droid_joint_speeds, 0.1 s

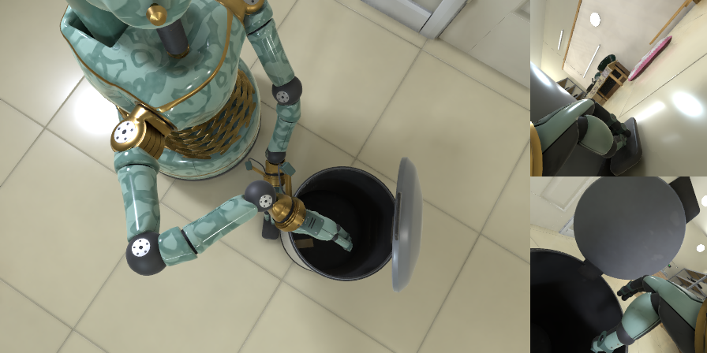R joints 116 47 75 116 53 64 -104, 483 -133 388, 35 2 -94, 93 7 35, 71, tips 13 -2 105, 17 82 106, 4 82 105. L joints 54 -14 30 47 -55 37 -19, 357 -142 26, 26 -41 -87, -45 75 -49, 0, tips 11 -37 101, 19 -40 105, 3 -42 104. Torso joints 17. Camera 380 -234 1224, -8 16 -98, 85 53 1

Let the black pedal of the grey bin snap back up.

[0.12, 0.22, -0.01, 0.09, 0.13, -0.03, -0.17, 0.12, 0.000, 0.000, 0.000, 0.000, 0.000, 0.000, 0.000, 0.000, 0.000, 0.00, 0.00, 0.00, 0.00, 0.00, 0.00, 0.00, 1.00, 0.000, 0.000, 0.000, 0.000, 0.000, 0.000, 0.000, 0.000, 0.000, 0.000]
